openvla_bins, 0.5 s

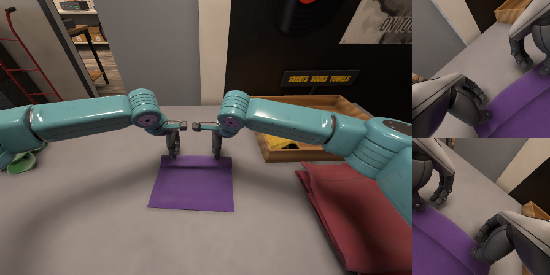R 33 53 556, -10 86 50, 2 -50 87, 24, tips 15 27 124, 21 66 125, 4 67 125. L -108 49 558, 9 87 49, -2 49 -87, 24, tips 15 -27 124, 21 -67 125, 4 -66 125. Base. Head 0 43. Camera 1282, 0 -73 -68

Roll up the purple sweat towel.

128 140 139 126 129 129 64 128 128 128 128 128 128 128 128 128 128 140 139 126 130 129 65 128 128 128 128 128 128 128 128 128 128 128 128 128 128
